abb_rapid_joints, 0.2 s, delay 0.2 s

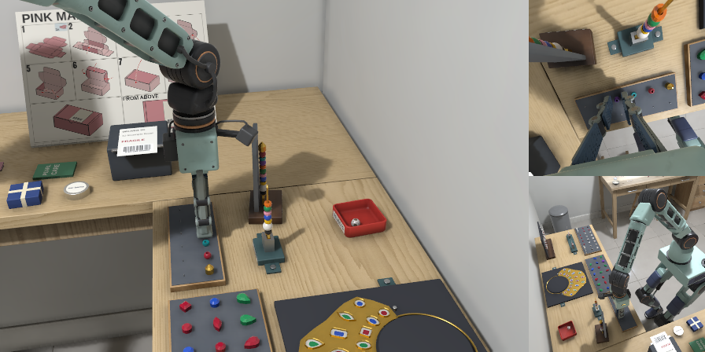R joints 10 36 34 102 -26 50 42, 503 133 35, -1 0 -100, -11 -99 1, 22. Torso joints 322. Base. Camera 404 -637 594, 22 82 -52, 96 -27 -2
MoveAbsJ [9.9,36.3,33.9,102.2,-25.7,49.9,42.5], vmax, fine, tool0;
g_MoveTo 22.1;
Set_torso [321.7];
Set_base [0.0,0.0,0.0];

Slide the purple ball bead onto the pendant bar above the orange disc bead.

MoveAbsJ [9.8,36.3,33.8,102.3,-25.8,49.8,42.6], vmax, fine, tool0;
g_MoveTo 6.2;
Set_base [-0.2,0.2,0.0];
